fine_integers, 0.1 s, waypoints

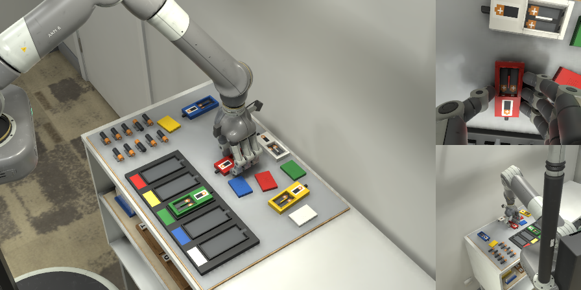R 669 0 34, 0 0 -100, 38 -93 0, 44, tips 0 -35 176, 30 33 178, 0 32 178, -30 32 178. Base. Camera 299 -1163 1248, 19 70 -69, 96 -29 -2
66928,-21,3408,30815,6010,8,4381,0,-3467,17600,3034,3255,17829,0,3244,17833,-3034,3234,17835,0,0,0

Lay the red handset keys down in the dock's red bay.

66916,-54,4164,30882,6017,15,2881,0,-2447,17360,3034,2656,17629,0,2646,17633,-3034,2636,17634,83,0,-1
